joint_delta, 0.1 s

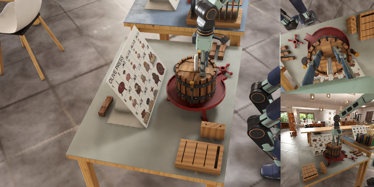R joints -27 26 13 100 -7 55 -137, 420 297 228, 0 0 -100, 0 100 0, 50. Torso joints 317. Base. Camera 270 1527 1274, 25 -68 -69, -96 -26 -9

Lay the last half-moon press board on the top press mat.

R503484503491504524500500 B500500500
